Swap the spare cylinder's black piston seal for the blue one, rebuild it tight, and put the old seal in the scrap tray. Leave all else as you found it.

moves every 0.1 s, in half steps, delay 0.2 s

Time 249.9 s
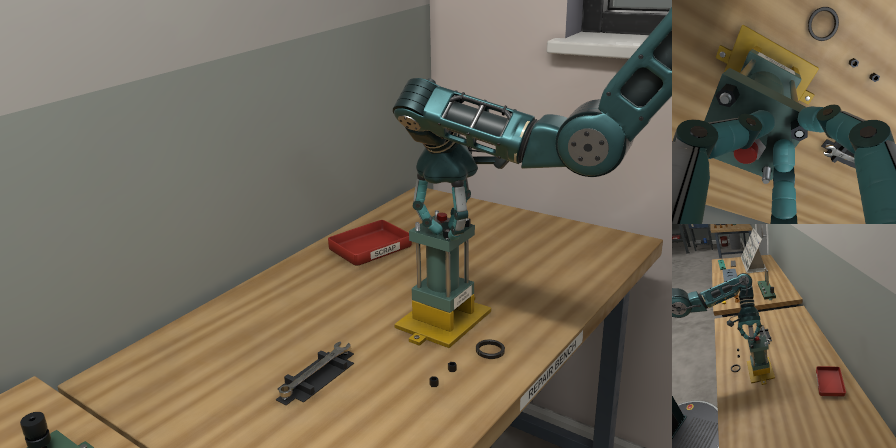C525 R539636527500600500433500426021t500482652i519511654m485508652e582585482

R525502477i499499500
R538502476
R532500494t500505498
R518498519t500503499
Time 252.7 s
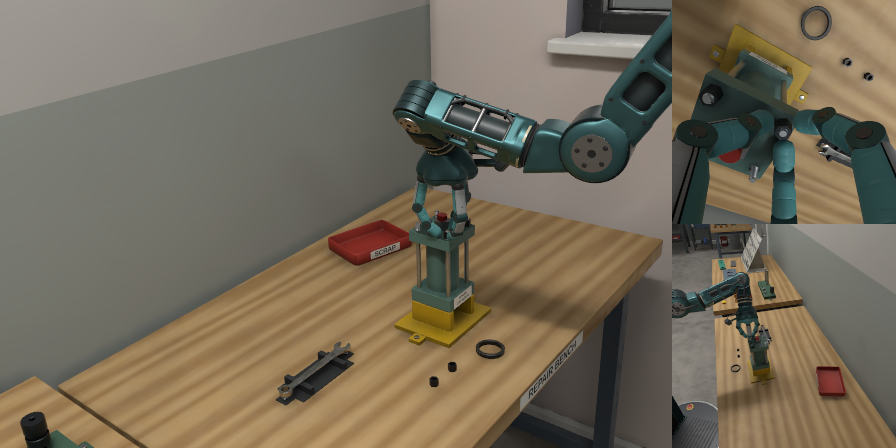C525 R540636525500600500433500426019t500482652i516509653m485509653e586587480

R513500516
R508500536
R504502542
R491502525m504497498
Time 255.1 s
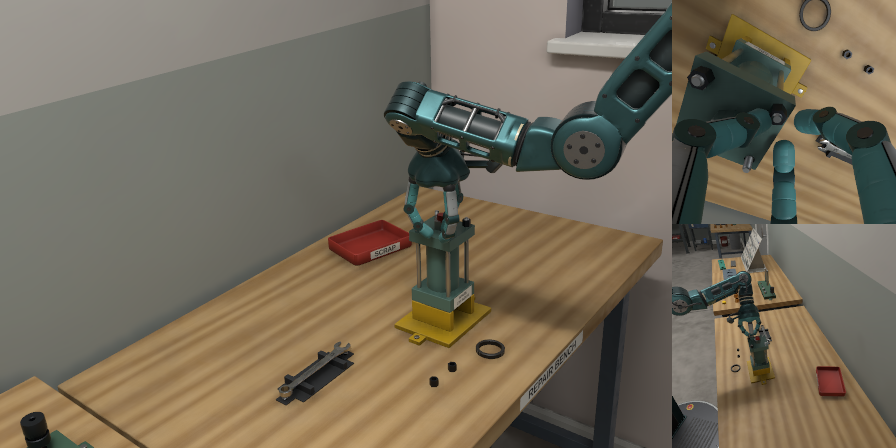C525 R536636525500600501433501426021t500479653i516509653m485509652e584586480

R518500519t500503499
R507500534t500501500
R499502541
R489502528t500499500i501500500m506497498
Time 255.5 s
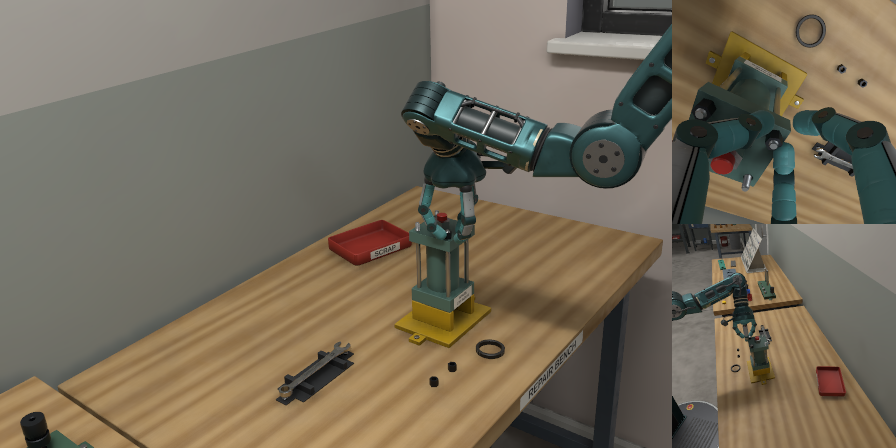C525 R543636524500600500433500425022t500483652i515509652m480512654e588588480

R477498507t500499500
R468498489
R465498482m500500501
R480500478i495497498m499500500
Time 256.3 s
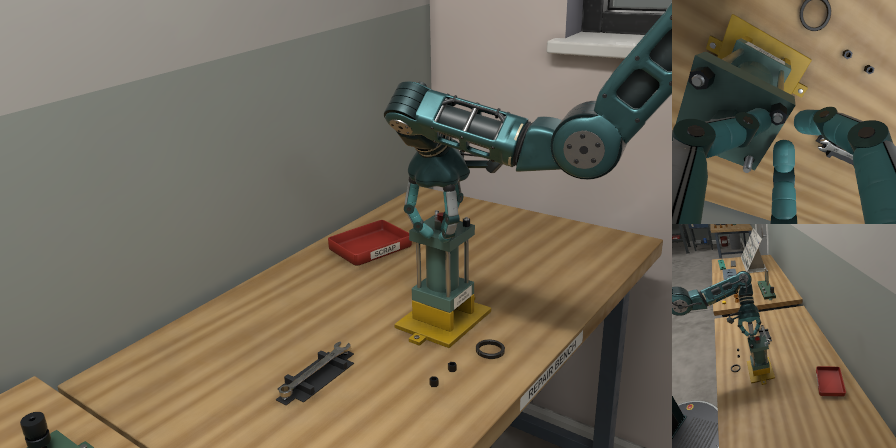C525 R538636524500600501433501426022t500478654i515509652m485509652e585587479

R516498519t500503499
R508500536t500501500m501499500
R501502540t500499500
R491502525m506497498
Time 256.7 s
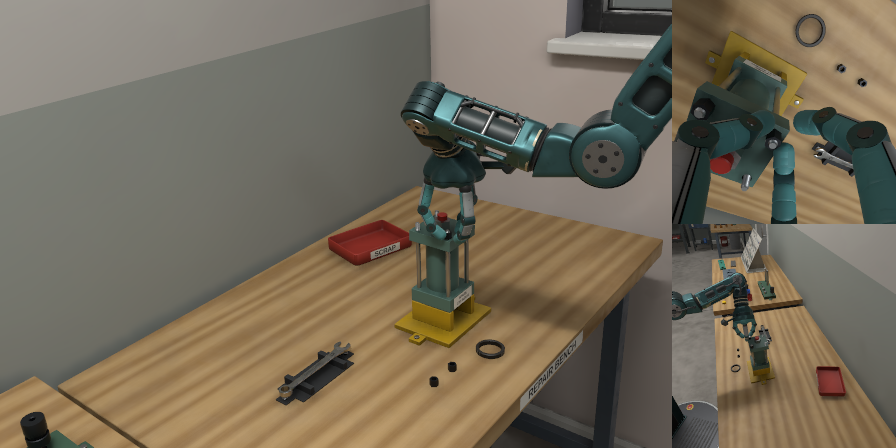C525 R542636523499600501433500425022t500483652i515509652m481511653e588588479

R480500504
R483498485
R491498478m500500501
R499500486
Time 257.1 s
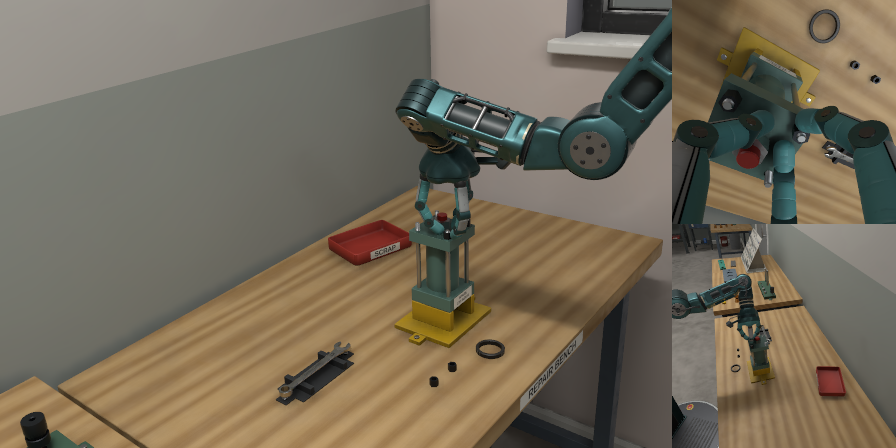C525 R541636528501600500433500426021t500482652i518510653m485509652e585586482

R500502496m499501500
hold
hold
hold
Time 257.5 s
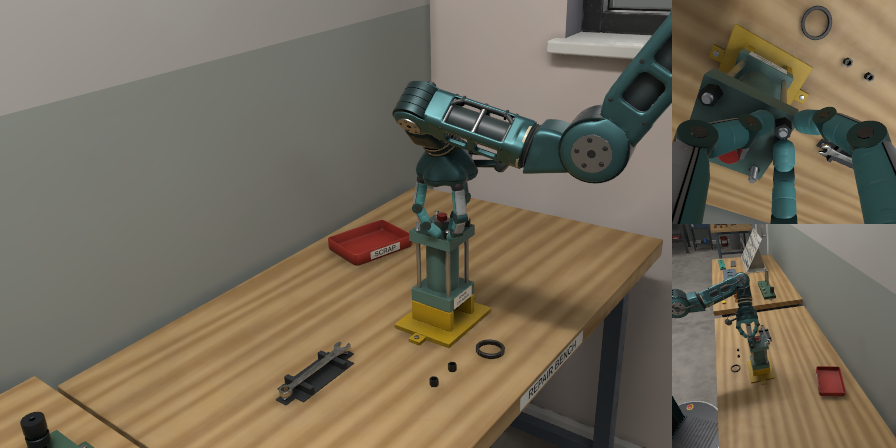C525 R540636525500600501433501426019t500482652i516509652m485509652e585587480

hold
hold
R497500499
hold
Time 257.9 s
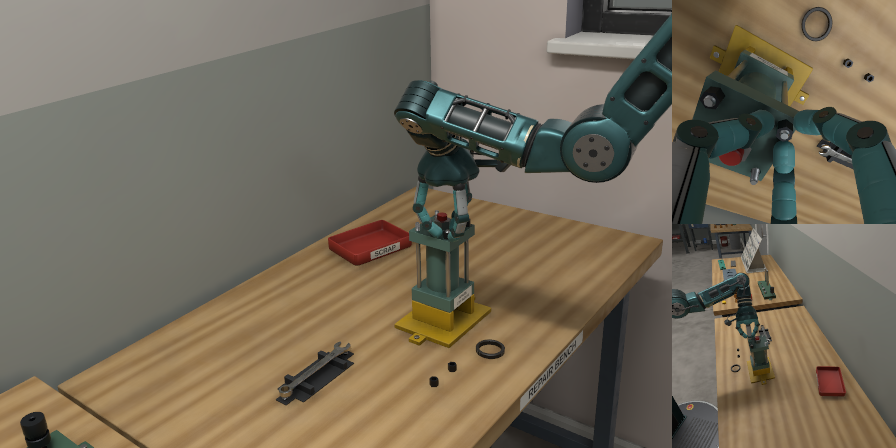C525 R540636525500600500433500426020t500482652i516509652m484509652e585587480

hold
hold
hold
R500490500t500494500i505503500m495503500
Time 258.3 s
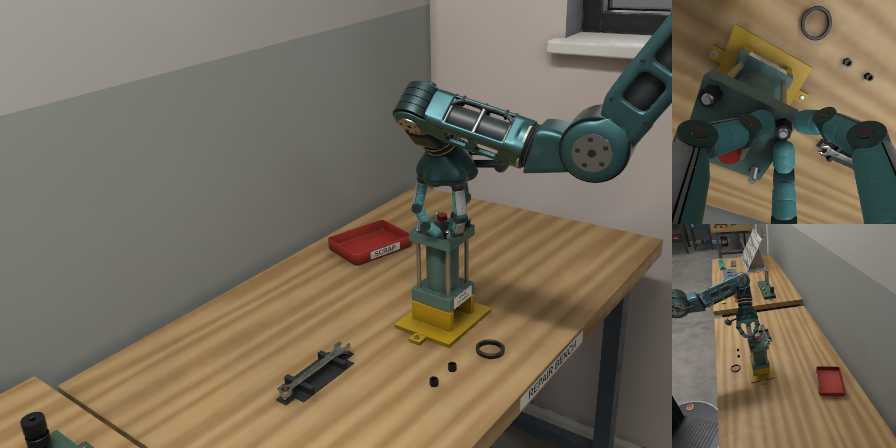C525 R540636525500600500433500426020t500482652i516509652m484509652e585587480

R500478500t500489500i510506500m490505500
R500468500500498500500
R500466496500494500500
R499474477500484500500
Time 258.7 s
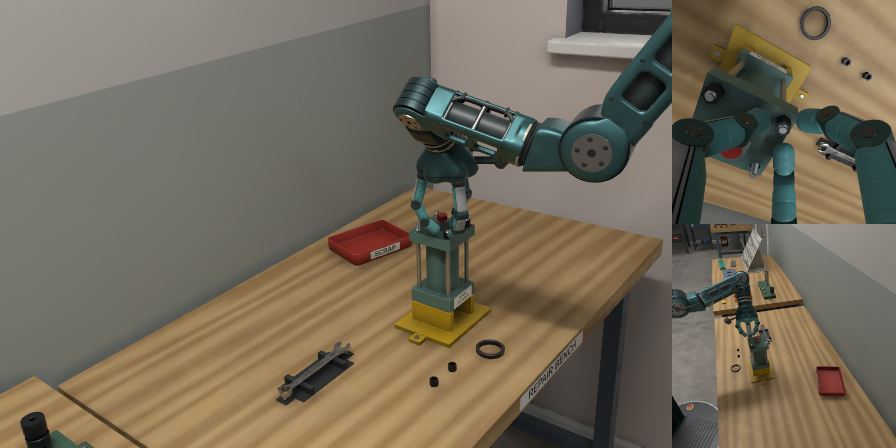C525 R540633525500600500433500426033t500474652i521512652m479512652e585586480

R498492451500478500500
R495522433500482500500
R495548422500490500500
R495568427499488498500
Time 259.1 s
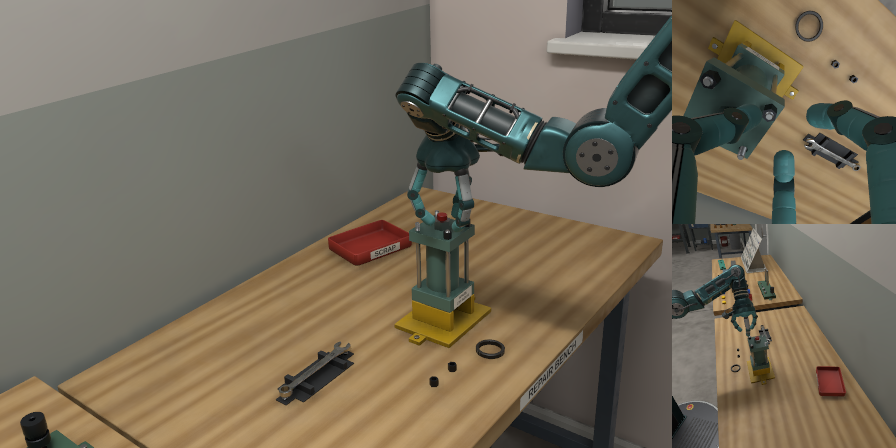C525 R539629518500600501442500418042t500471652i526515652m475515652e588589475

R497580437499482498500
R497588449498480501500
R498592458499478503500
R498594468499478503500
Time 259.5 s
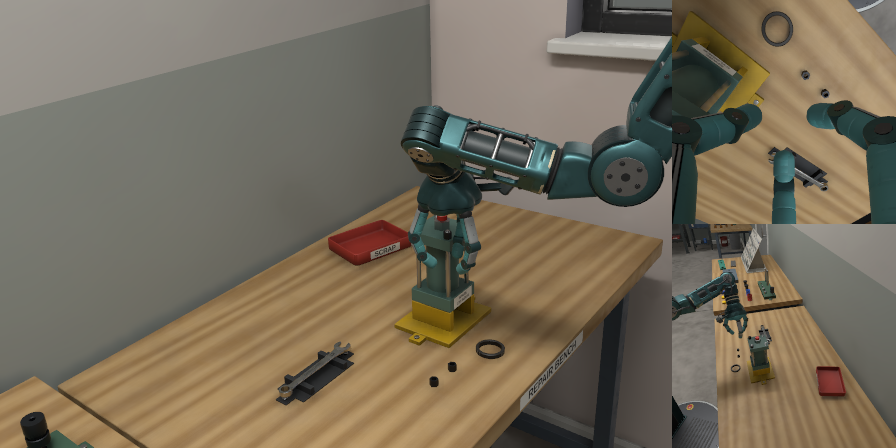C525 R538645503501600501452501412042t500471652i526515652m475515652e593593468

R498594479500480500500
R497576488500484500500
R498554494501488502500
R499528498501494502500
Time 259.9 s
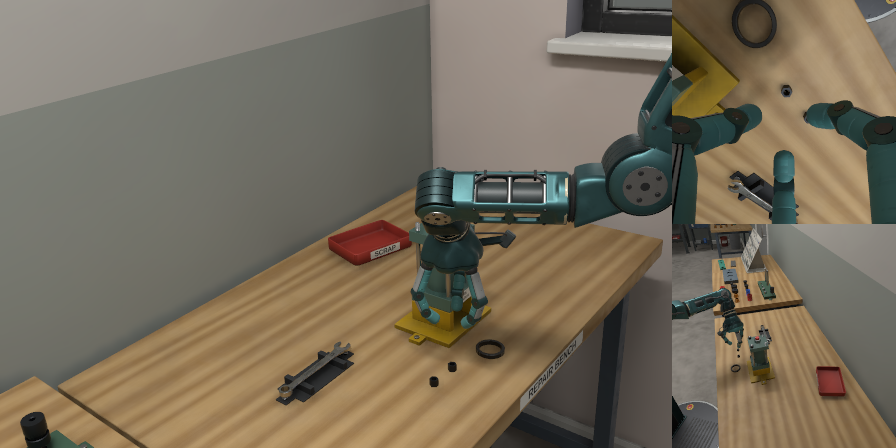C525 R538663497501600500465501406042t500471652i526515652m475515652e594593466

hold
hold
hold
hold
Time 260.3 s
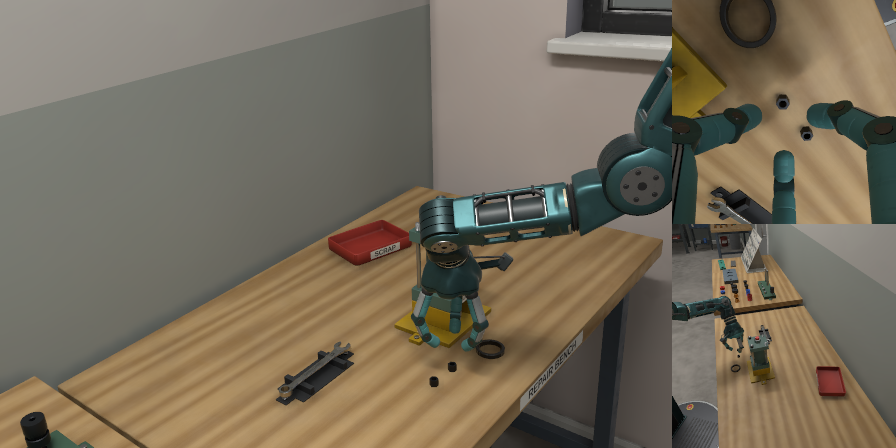C525 R537671496500600501470501405042t500471652i526515652m475515652e593593466

R501500504
hold
hold
hold
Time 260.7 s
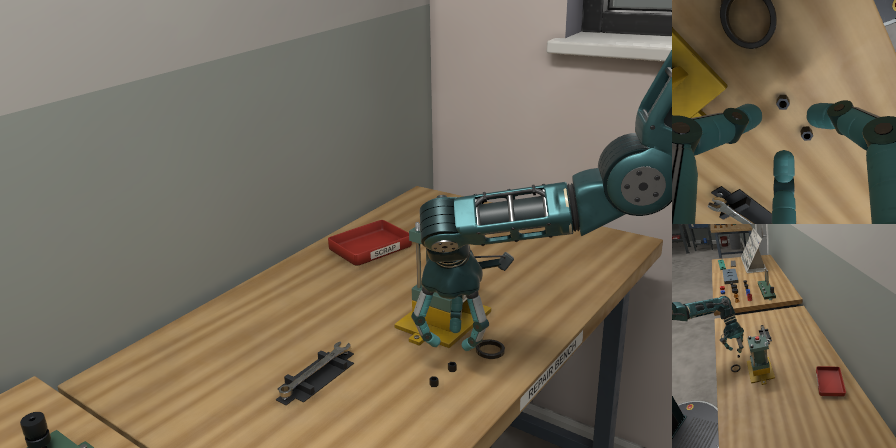C525 R538671497500600501470501405042t500471652i526515652m475515652e594593466

R500522500t500505500i496498500m504498500
R498544501500502500500
R498548501t500505500i496498500
R498542501t500505500i496497500m504498500
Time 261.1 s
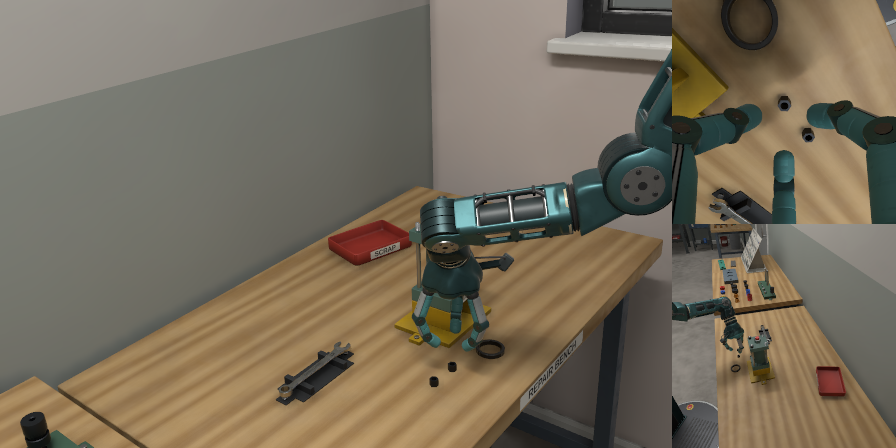C525 R538674497500600501470501405038t500473652i524514652m476514652e591592466

R500534500t500505500i496498500m504498500
R500524500t500505500i496497500m504498500
R502516499t500505500i496497500m504498500
R502508499t500505500i496497500m504498500
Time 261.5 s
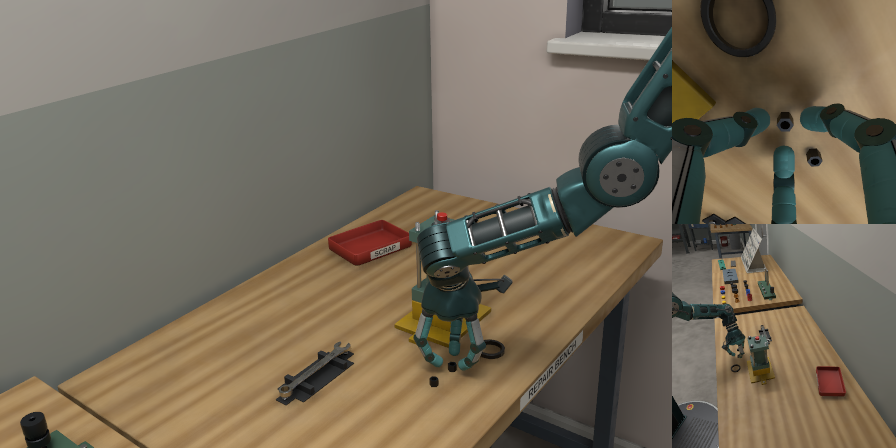C525 R537683497500600500469500405027t500480652i519511653m480511652e586589468

R500504500t500505500i495497500m504498500
Rt500505500i495497500m504498500
Rt500505500i495497500m504498500
Rt500505500i495497500m504498500
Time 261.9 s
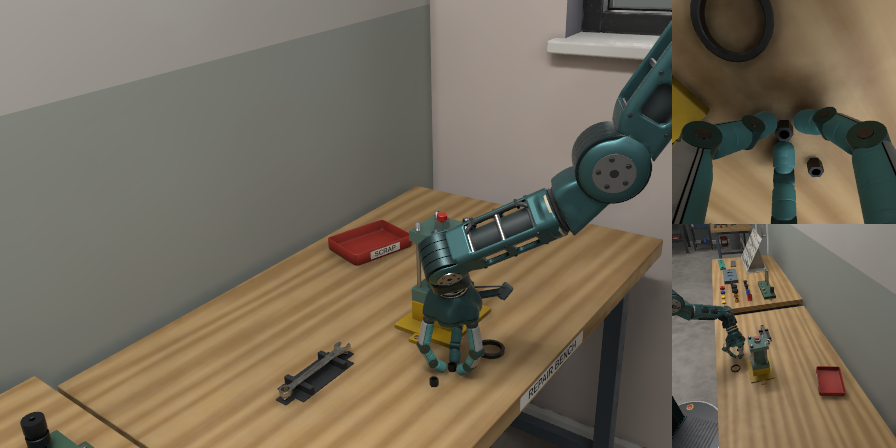C525 R538684497500600501469500405017t500485652i515509653m484509652e585589468

Rt500501500i499500500m504498500
Rt500508495i489494493m510494494
Rt500516490i479488485m520488486
R500500500t500523485i471484477m528484478
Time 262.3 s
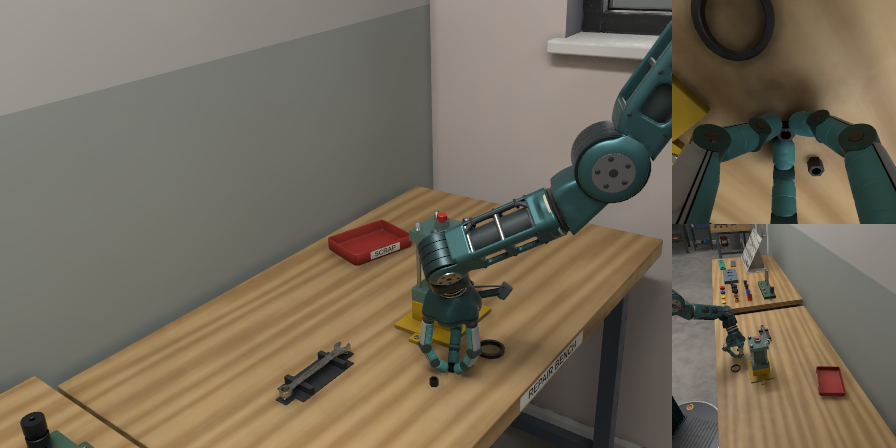C525 R537684497500600501469500405010t500489653i512507653m487507653e585589468

Ri473484479m527485480
Rt500521487
hold
hold
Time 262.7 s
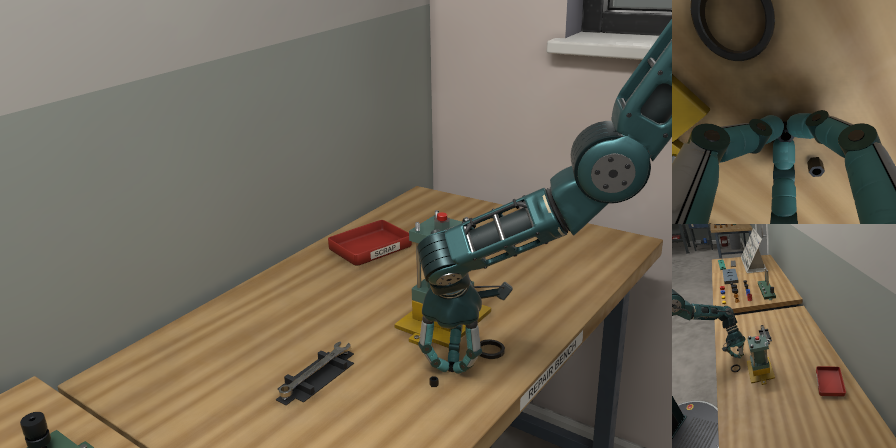C525 R537684497500600501469501405007t500491651i510506652m488507652e585589468

R500484500
R500462500
R501436502500502500500
R500414504498504501500
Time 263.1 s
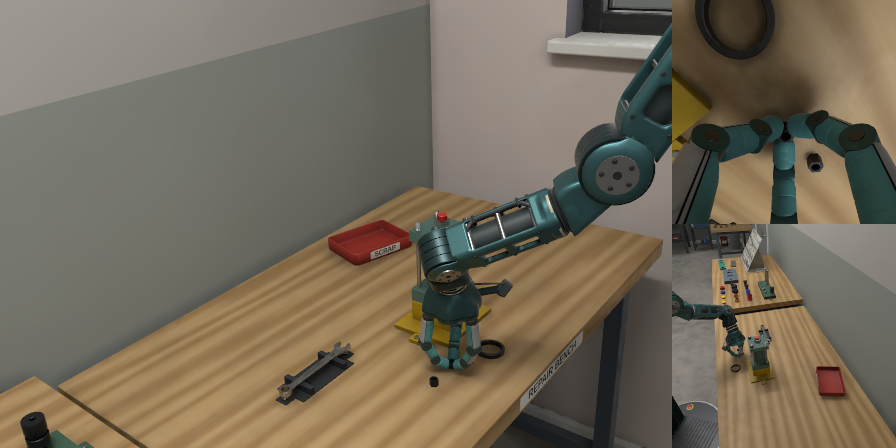C525 R537682497500600501469501405007t500491651i510506652m488507652e586590467

R499400509498506501500
R498396516500506500500
R492398524499506498500
R491400532499504498500
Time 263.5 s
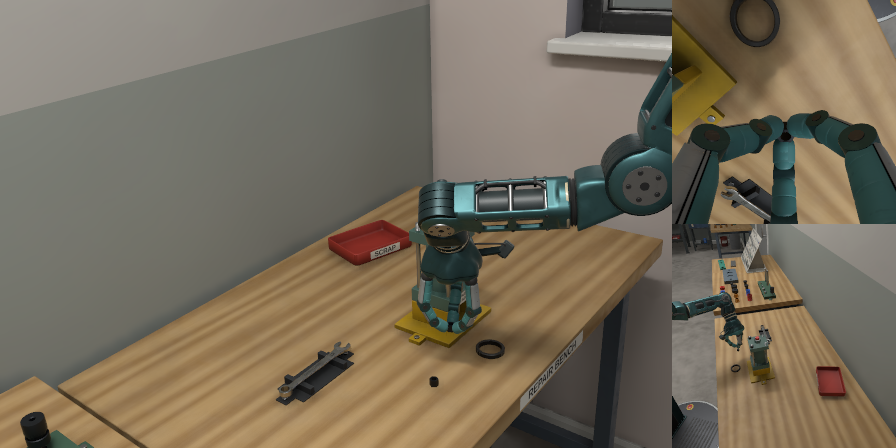C525 R537660499499600500465500406007t500491651i510506652m488507652e595594466

R489404543499504498500
R486408553500506500500
R484418564500506500500
R483428576
